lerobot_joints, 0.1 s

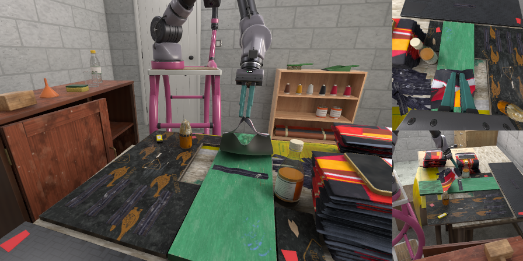R joints -45 51 -14 101 135 -22 111, 814 196 207, 47 -17 -86, -35 -94 0, 9. Camera 1418 34 381, -94 2 -35, 2 100 0
{"j1.pos": -44.8, "j2.pos": 51.3, "j3.pos": -13.8, "j4.pos": 100.7, "j5.pos": 134.7, "j6.pos": -21.9, "j7.pos": 110.5, "grip.pos": 11}

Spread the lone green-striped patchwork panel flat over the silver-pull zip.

{"j1.pos": -40.5, "j2.pos": 54.6, "j3.pos": -12.5, "j4.pos": 95.4, "j5.pos": 134.4, "j6.pos": -21.9, "j7.pos": 107.8, "grip.pos": 9}
